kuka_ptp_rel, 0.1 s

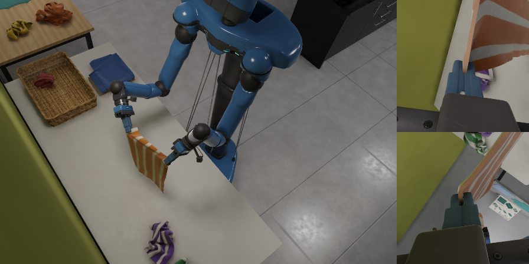R joints 9 19 111 60 -93 84, 585 -95 1182, 40 82 -41, -72 1 -70, 4. L joints 2 20 131 17 -106 -87, 576 167 1198, 67 -26 -69, -72 0 -69, 3. Torso joints 762. Base. Camera 1088 695 2554, -45 -33 -83, -68 73 8

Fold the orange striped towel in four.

R: GRIP(5.6)
L: GRIP(0.0)
